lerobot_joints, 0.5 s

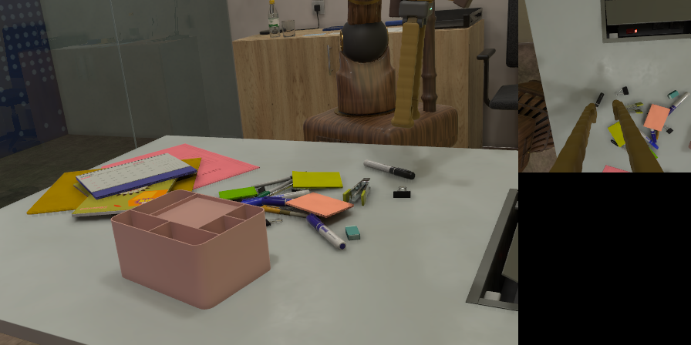R joints -49 24 115 -9 45 120, 509 519 142, 5 -11 -99, 90 43 0, 42. Camera 1446 1223 425, -59 -75 -31, -76 64 -10
{"j1.pos": -49.4, "j2.pos": 23.7, "j3.pos": 114.5, "j4.pos": -8.6, "j5.pos": 44.9, "j6.pos": 120.3, "grip.pos": 30}

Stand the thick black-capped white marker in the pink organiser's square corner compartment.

{"j1.pos": -49.7, "j2.pos": 26.7, "j3.pos": 114.9, "j4.pos": -8.9, "j5.pos": 45.2, "j6.pos": 142.7, "grip.pos": 30}
